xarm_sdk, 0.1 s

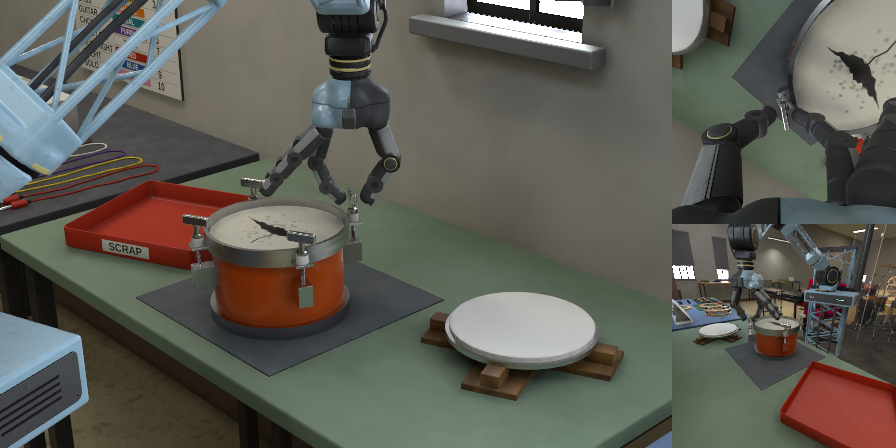R 794 -77 976, 0 0 -100, -43 90 0, 20, tips 0 -22 176, 30 125 157, 0 21 178, -30 125 157. Camera -557 -877 1555, 79 49 -37, 52 -86 -3
arm.set_servo_cartesian([794.2, -76.6, 976.0, -179.9, 0.1, -154.5])
arm.set_gripper_position(110)
arm.move_thumb(0.0, -22.3, 176.0)
arm.move_index(30.3, 124.6, 157.0)
arm.move_middle(0.0, 20.7, 178.4)
arm.move_ring(-30.3, 124.6, 156.9)

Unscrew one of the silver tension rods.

arm.set_servo_cartesian([794.1, -76.5, 975.9, -179.9, 0.1, -154.4])
arm.set_gripper_position(51)
arm.move_thumb(0.0, -17.1, 176.1)
arm.move_index(30.3, 124.5, 157.3)
arm.move_middle(0.0, 14.8, 178.4)
arm.move_ring(-30.3, 124.5, 157.0)
